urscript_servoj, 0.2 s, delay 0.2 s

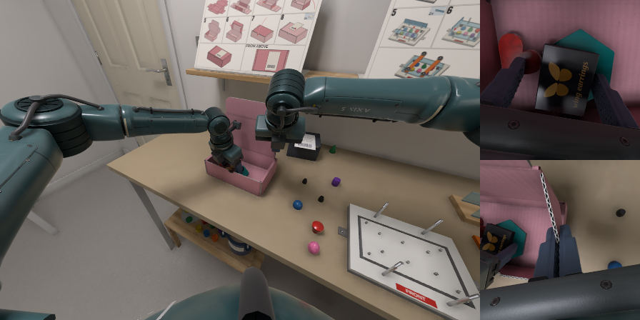R joints 108 25 -96 102 -104 87 -95, 517 -73 150, 49 -10 -87, -14 -99 3, 2. L joints 99 24 -107 84 93 -64 19, 557 68 28, 22 -14 -96, -65 -76 -4, 76. Torso joints 252. Base. Camera 115 6 412, 79 6 -62, 7 -100 0
servoj([1.8796, 0.4309, -1.6729, 1.7862, -1.8156, 1.5247, -1.6558]) # right
rq_move(250) # right
servoj([1.7349, 0.4149, -1.8721, 1.4661, 1.6275, -1.1168, 0.3302]) # left
rq_move(78) # left
set_torso([0.252])
set_base([0.000, 0.000, 0.0000])

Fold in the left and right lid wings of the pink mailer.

servoj([1.8824, 0.4265, -1.6725, 1.7800, -1.8106, 1.5312, -1.6633]) # right
rq_move(255) # right
servoj([1.7202, 0.3575, -1.8677, 1.4224, 1.6191, -1.1233, 0.3497]) # left
set_base([0.000, 0.000, -0.0001])
